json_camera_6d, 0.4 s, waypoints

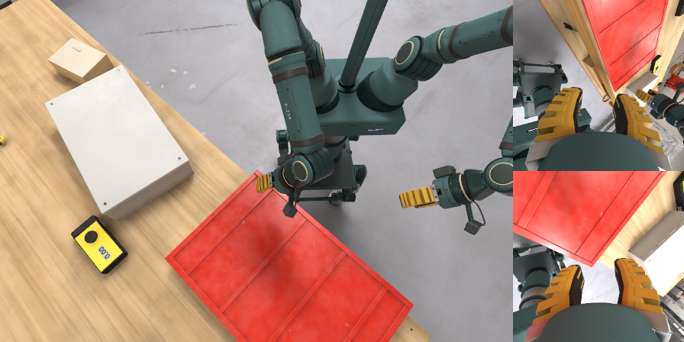R 42 41 810, -39 27 88, -92 -4 -40, 45. L 383 73 739, -59 31 74, -80 -8 -60, 45. Camera 982, -2 -41 -91
{"right": {"position": [0.042, 0.041, 0.810], "rotation": [0.076, 0.961, -0.267, -0.916, -0.038, -0.398], "gripper": 0.045}, "left": {"position": [0.383, 0.073, 0.739], "rotation": [0.126, 0.947, -0.295, -0.796, -0.081, -0.600], "gripper": 0.045}}

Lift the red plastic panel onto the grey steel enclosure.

{"right": {"position": [0.153, 0.073, 0.890], "rotation": [0.156, 0.943, -0.295, -0.640, -0.131, -0.757], "gripper": 0.044}, "left": {"position": [0.440, 0.181, 0.786], "rotation": [0.288, 0.902, -0.321, -0.461, -0.163, -0.872], "gripper": 0.044}}
